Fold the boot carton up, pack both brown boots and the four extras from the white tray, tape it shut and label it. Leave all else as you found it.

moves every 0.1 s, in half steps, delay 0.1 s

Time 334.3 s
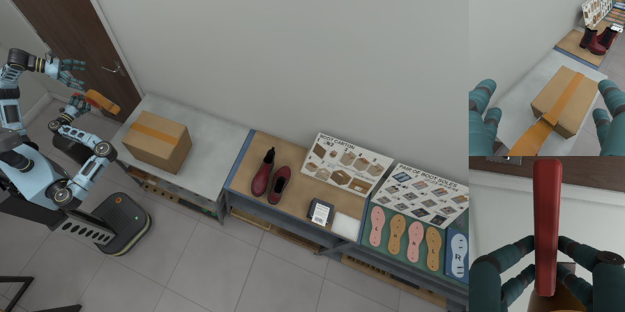C563 R288775474541506591491401511015t519484630i519515630m481514629r481484630e334781390 L320712457580557517521500402111t519564631i519437631m481438632r481563631e219730452

R611460408483512530500e586504442
R618460401483514532500e585508434
R622462396484516534500e579510429
R622466396483518532500e574516426
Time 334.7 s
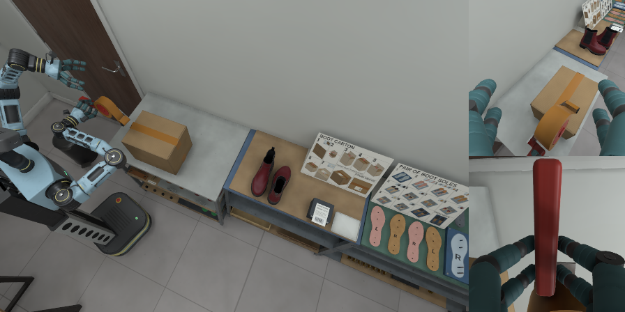C563 R305770460544521588509402519015t519484630i519515630m481515629r481484630e345782382 L321712457580557517521500402111t519564631i519437631m481438632r481563631e219730452

R624470396483520532500e568516422
R624476396481520532500e567494410
R624482396481522530500e570468386 Le504500500
R623484394483524530500e568446364
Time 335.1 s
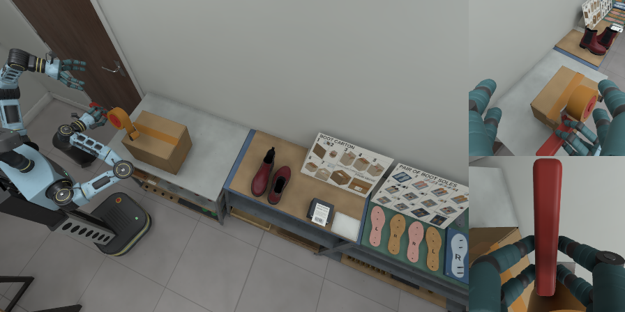C563 R329766440546541579534410527015t519485630i519515630m481515629r481484630e360782364 L321712457580557517521500402111t519564631i519437631m481438632r481563631e219730452

R623488394483526528500e558448351 L498500496t500494500i500506500m500505500r500495500
R623492394483528528500e541462355 L490510499502504504500t500488500i500512500m500511500r500488500
R623498394483528528500e523474361 L479522506503506508500t500489500i500512500
R622504396483530526500e512492374 L462546518506514515500t500489500i500511500m500510500r500489500
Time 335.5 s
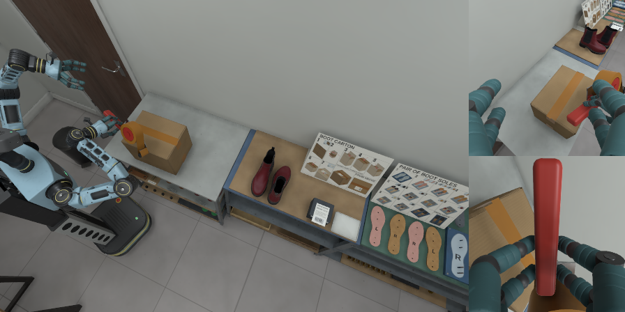C563 R351766422548556567554420528015t519485630i519515630m481515629r481484630e368776338 L320714457579559516519501402091t519553631i519447631m481446632r481554632e218731453

R622508398483530526500e502502389 L445568530507518523500t500489500i500511500m500510500r500490500
R620514400482532524500e495508402 L428590538507526531500t500489500i500511500m500510500r500489500
R620516400482532522500 L418604543508530537500t500489500i500511500m500510500r500489500
R618520401482534520500t499530483m500460472r500545463 L412612546508536539500t500489500i500511500m500510500r500489500
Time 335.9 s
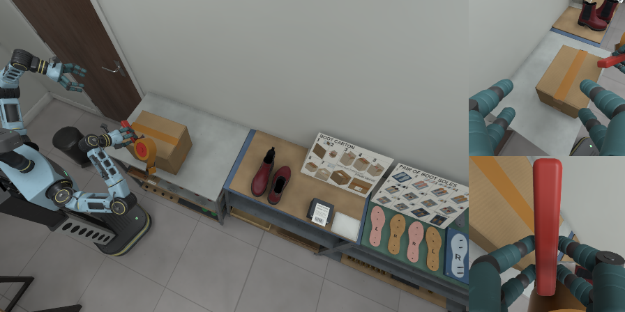C563 R373768404549569553570433523015t519485630i519515630m481515629r481484630e368777319 L309728462571570509505508400066t519540631i519459631m481457632r481543632e210737459

R618526401482534518500 L410616546506538540500t500489500i500512500m500510500r500489500
R618532401482534516500 L408618546504540538500t500488500i500512500m500511500r500489500
R618536401481534514500 L409618548504540538500t500492499i500512499m500511499r500488499e457552527
R616540403481536512500 L409618548502542536500t500494499i500506499m500511499r500493499e458550523
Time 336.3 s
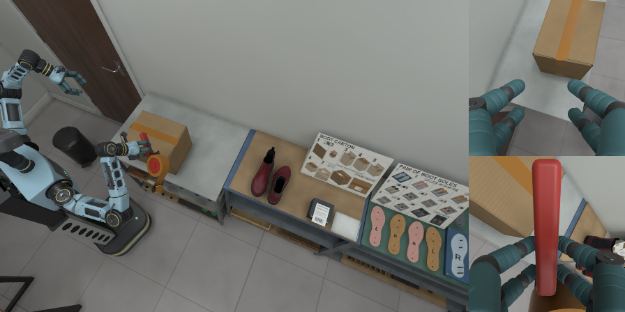C563 R394774387549579537581444514015t518485630i519515630m481515630r481484630e365778307 L294748470555584498480510402039t519527631i519472631m481469632r481530632e202747466

R614542405481536510500 L410616546500542534500t500496500i500505500m500506500r500494500e462548518
R605542412483534508500 L418608541497540530500t499500500i500501500m500502500r500499500
R590538424485530508500 L428596538497534526500t500494499i500510498m500509498r500490498
R568530442489522505500 L445572528498526520500t500499500i500501500m500502500r500499500
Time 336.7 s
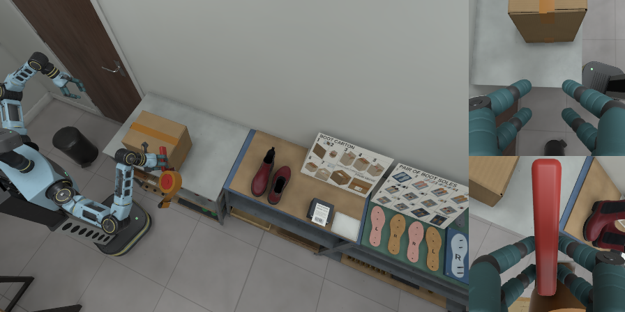C563 R412782371548585520587451502015t518485630i519515630m481515630r481484630e363779302 L280768478537592486457504410031t518524631i519477631m481476631r481524631e195756469

R546520461490516503500m500459470r500544463 L460548518498518514500t500493498i500510497m500511497r500489497
R524510477 L477526511499512508500t500502501i500497501m500498501r500502501
L486512503r500502501
hold
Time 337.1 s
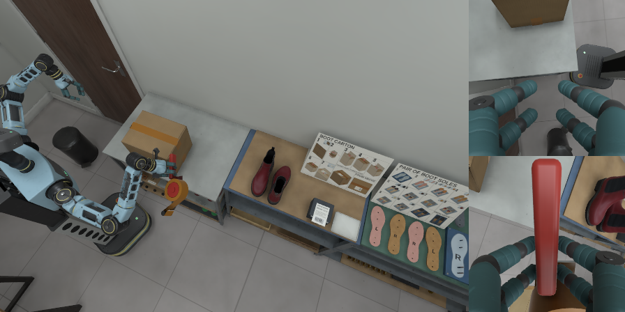C563 R419785366547587515588452497015t518485630i519515630m481515630r481484630e363779301 L275774480530594483449500414026t519522631i519479630m481479631r481521631e194758469

Lm500498500
hold
R496496500496500498500
hold
L496498502
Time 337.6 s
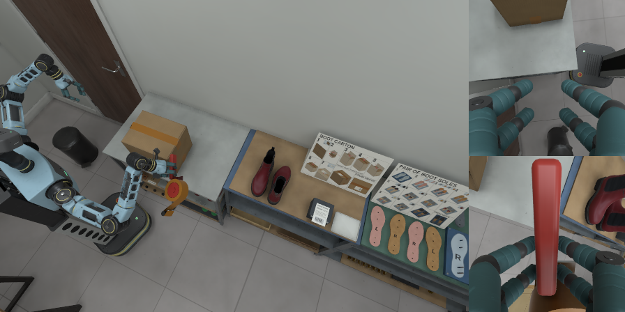C563 R419785366548587514588452498015t518485630i519515630m481515630r481484630e363779302 L275774480530594483449500414030t519523631i519477631m481477631r481523631e194759469

L494498503
L492498503
hold
hold
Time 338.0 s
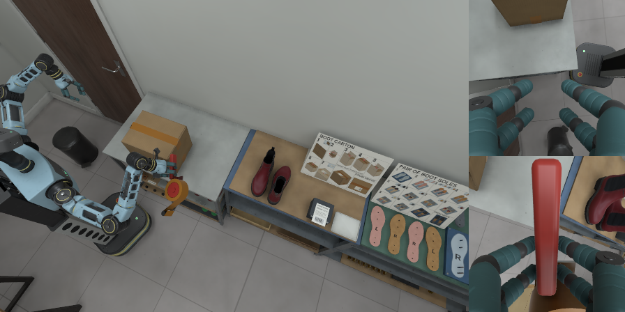C563 R419785366548587514588452498015t518485630i519515630m481515630r481484630e363779302 L275774481530594483449500414030t519523631i519477631m481477631r481523631e194759469

hold
R496496498498500500500
B500499501
B499496503
B498491505
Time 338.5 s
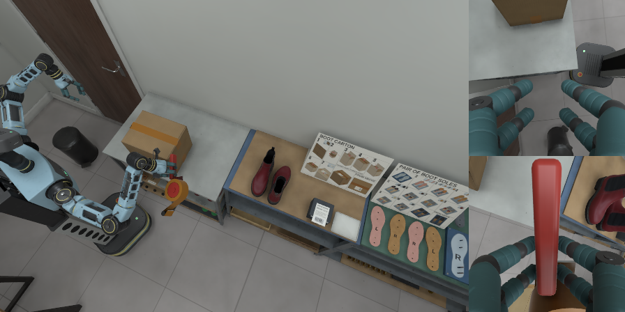C563 R419785366547587514588452498015t518485630i519515630m481515630r481484630e364779302 L275774481530594483449500414030t519523631i519477631m481477631r481523631e194759469

B498486508
B497482511
B496479513
B495475515
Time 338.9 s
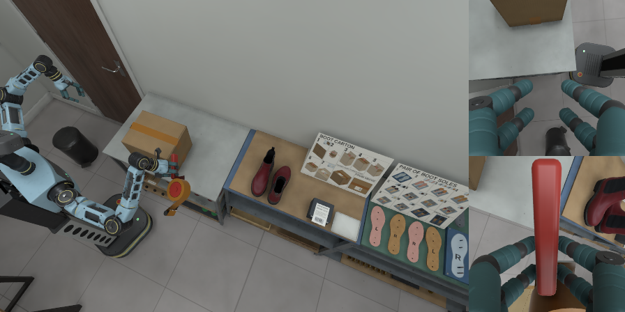C563 R423785366547587515588452500015t518485630i519515630m481515630r481484630e370779300 L275774477530594483451500413030t519523631i519477631m481477631r481523631e195759461

B495470518
L498500498 B494466521
B494463523
B493460525
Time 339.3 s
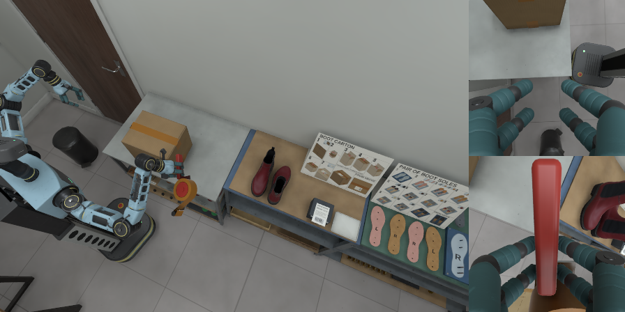C563 R430785366546587518588452505015t518485630i519515630m481515630r481484630e382779297 L277774468531594485456500410030t519523631i519477631m481477631r481523631e198759448

B493456527
B492452529
B492449531
B491447533
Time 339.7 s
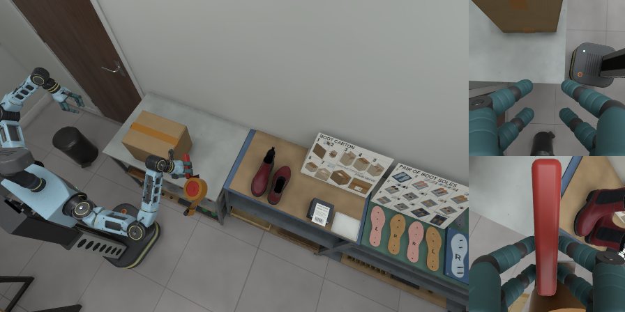C563 R442785367545587521587452512015t518485630i519515630m481515630r481484630e400779293 L280774456532594488464500407030t519523631i519477631m481477631r481523631e204759428

B491444534
B491441536
B490438537
B490437539
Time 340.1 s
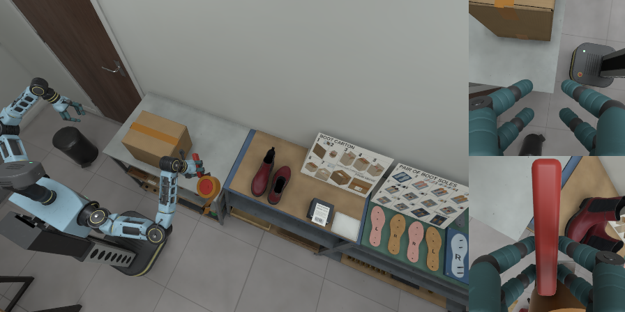C563 R456784369542587526585452521015t518485630i519515630m481515630r481484630e422779292 L286774441534594491474500404030t519523631i519477631m481477631r481523631e213759405

B490435540
B490433541
B489431542
B489430542
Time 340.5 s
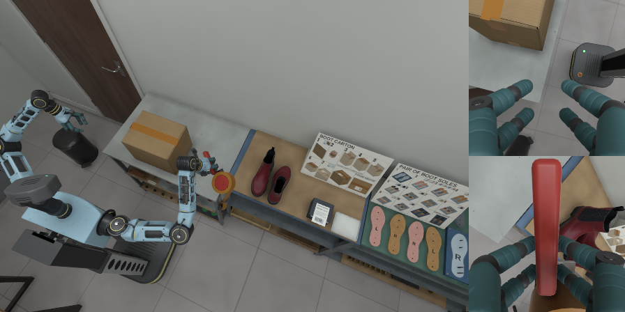C563 R472785373539587531582452531015t518485630i519515630m481515630r481484630e448779292 L295774424534594495485500401030t519523631i519477631m481477631r481523631e227759379

B489430543
B490429544
B490428544
B489428544
